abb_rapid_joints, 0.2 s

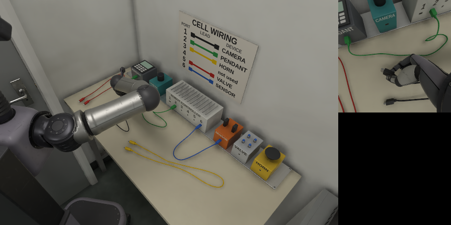R joints 105 58 56 110 68 50 -15, 535 -168 84, 46 62 -64, 8 -74 -66, 2, tips 13 29 104, 14 48 105, 6 38 53, -8 36 47. Torso joints 770. Base. Camera -322 -556 905, 68 11 -72, 16 -99 -1
MoveAbsJ [104.9,58.3,55.6,109.7,68.3,50.4,-15.1], vmax, fine, tool0;
g_MoveTo 1.6;
Set_thumb [13.0,28.9,104.1];
Set_index [13.7,48.5,105.4];
Set_middle [5.8,37.7,53.2];
Set_ring [-8.3,35.8,46.7];
Set_torso [769.9];
Set_base [0.0,0.0,0.0];

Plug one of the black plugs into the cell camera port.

MoveAbsJ [102.3,63.4,57.2,107.9,72.6,42.9,-8.4], vmax, fine, tool0;
g_MoveTo 0.0;
Set_thumb [13.9,40.0,100.5];
Set_index [14.8,37.5,101.4];
Set_middle [5.8,37.1,53.8];
Set_ring [-8.3,35.9,46.6];
Set_base [0.2,-0.1,0.0];
